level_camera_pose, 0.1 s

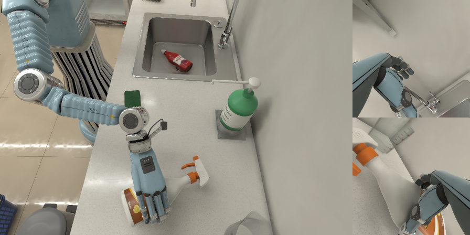R -36 626 104, -17 98 -15, 42 -7 -90, 106, tips 16 25 126, 25 146 126, 7 149 126, -11 150 122, -28 149 108. L 111 284 800, 0 100 0, -100 0 3, 108, tips 16 -23 126, 25 -155 127, 6 -155 127, -11 -156 122, -28 -156 103. Camera 857, 5 85 52, 100 -5 0
R491657276483598485542493410106t500500500i500500500m500500500r500500500l500500500 L528571450500600500400500503108t500500500i500500500m500500500r500500500l500500500

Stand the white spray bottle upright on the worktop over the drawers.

R491656276484598485542493410060t500525503i499475503m500481501r500496501
